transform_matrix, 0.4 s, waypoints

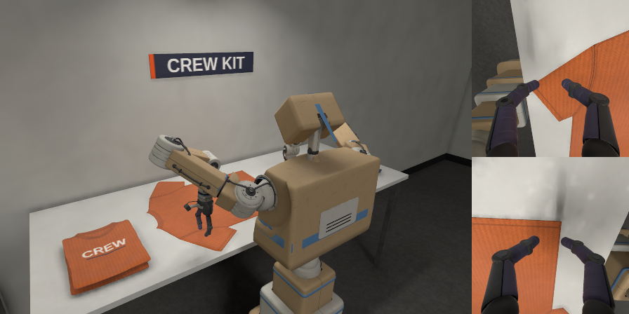R 399 -269 874, 0 0 -100, -100 0 0, 35, tips 0 -27 146, 0 26 146. L 302 294 896, 2 8 -100, 100 0 2, 37, tips 0 27 146, 0 -26 147. Base. Camera -617 747 1633, 77 -51 -37, -55 -83 1
right matrix: -0.003 -1.000 -0.001 0.399 -1.000 0.003 0.002 -0.269 -0.002 0.001 -1.000 0.874; gripper: 0.035; thumb: 0.000 -0.027 0.146; index: 0.000 0.026 0.146
left matrix: -0.002 1.000 0.023 0.302 0.997 0.001 0.081 0.294 0.081 0.023 -0.996 0.896; gripper: 0.037; thumb: 0.000 0.027 0.146; index: 0.000 -0.026 0.147
base: 0.000 0.000 0.000

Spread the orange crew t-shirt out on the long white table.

right matrix: -0.002 -1.000 -0.001 0.400 -1.000 0.002 -0.006 -0.269 0.006 0.001 -1.000 0.848; gripper: 0.036; index: 0.000 0.026 0.147
left matrix: -0.002 1.000 0.023 0.286 0.998 0.000 0.070 0.251 0.070 0.023 -0.997 0.857; gripper: 0.038; index: 0.000 -0.027 0.147
